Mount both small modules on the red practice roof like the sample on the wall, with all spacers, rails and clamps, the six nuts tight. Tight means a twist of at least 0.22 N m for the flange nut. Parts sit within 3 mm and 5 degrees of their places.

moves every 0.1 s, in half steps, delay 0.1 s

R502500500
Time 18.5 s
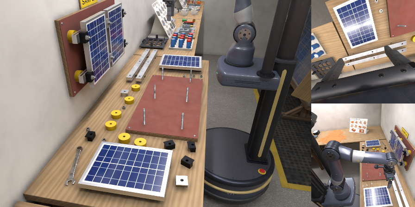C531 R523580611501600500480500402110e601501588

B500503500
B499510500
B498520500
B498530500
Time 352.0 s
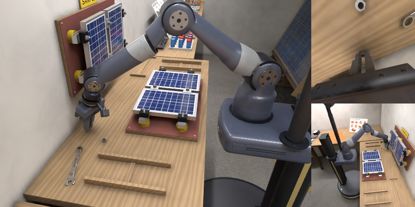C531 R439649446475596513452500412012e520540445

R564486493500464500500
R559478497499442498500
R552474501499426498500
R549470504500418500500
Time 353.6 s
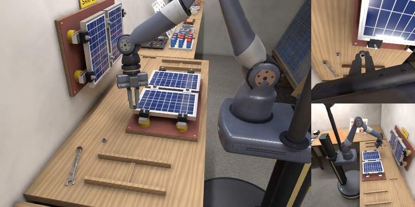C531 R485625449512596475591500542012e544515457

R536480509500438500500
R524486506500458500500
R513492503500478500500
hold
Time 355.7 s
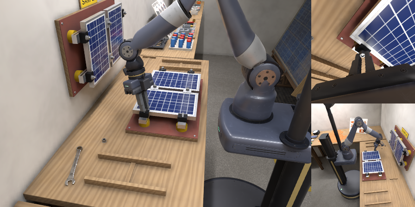C531 R492631450521596482565500576012e541517456

hold
R500500500
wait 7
R500500500500500500511
hold
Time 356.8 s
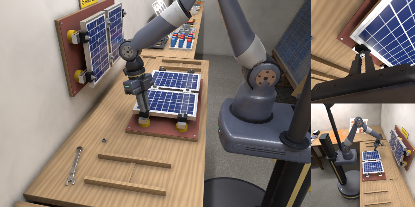C531 R492631450521596482565500576017e541517456

R502498501
hold
R502498501501500502500
R501500502504500507500
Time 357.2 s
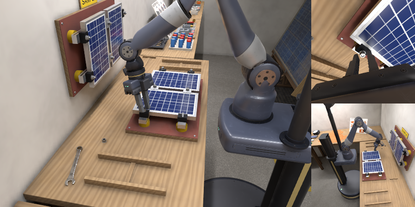C531 R492631450521596482565500576023e542516456

R499500502509500512500
R499500502518500520500
R499500502522500527500
R499500502519500524500
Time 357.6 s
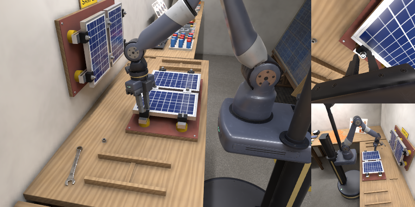C531 R492631451505600496565500576023e547513453

R499500502512500515500
hold
R501498502502500501500
hold
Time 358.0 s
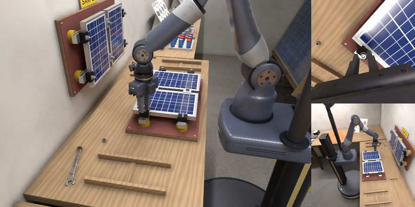C531 R491631451500600500565500576023e549511452

hold
R502500501500502500477
R502500501500512500500
R502500501500552500500
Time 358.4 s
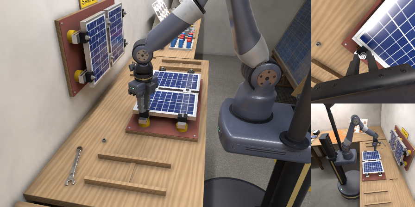C531 R491631451500600500568500573013e549511452

R500500500498596501500
R500500500498614501500
R501500502500616500500
R501500502500620500500
